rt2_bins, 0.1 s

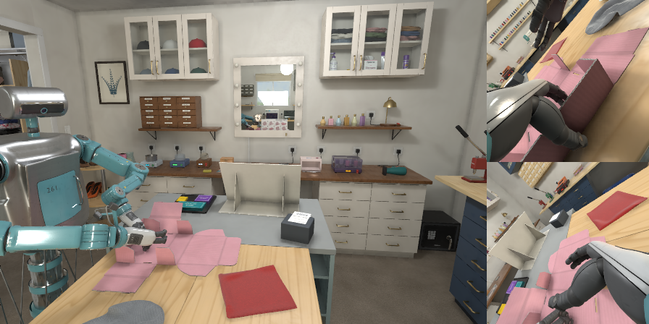R 577 -131 141, -15 96 -23, 93 5 -37, 72, tips 15 3 124, 21 90 126, 4 90 126. L 458 -39 17, 2 0 -100, -97 26 -2, 76, tips 15 -2 124, 21 -92 125, 4 -92 125. Base. Camera 1005 -979 585, -12 97 -22, 99 12 -1

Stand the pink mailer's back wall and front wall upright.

0 137 129 124 133 135 122 63 128 128 128 128 128 128 128 128 128 128 128 128 128 128 128 36 128 128 128 128 128 128 128 128 128 128 128 128
